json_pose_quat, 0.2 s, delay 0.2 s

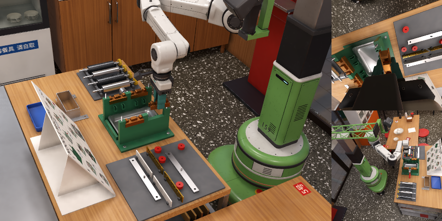R 697 64 997, 0 0 -100, 10 100 0, 25. Base. Camera 1323 1177 1953, -40 -68 -61, -88 46 6
{"arm": {"position": [0.697, 0.064, 0.997], "rotation": [0.001, 0.049, 0.999, 0.000], "gripper": 0.025}, "base": [0.000, 0.000, 0.000]}

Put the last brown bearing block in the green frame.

{"arm": {"position": [0.700, 0.046, 0.972], "rotation": [0.001, -0.004, 1.000, 0.000], "gripper": 0.000}}
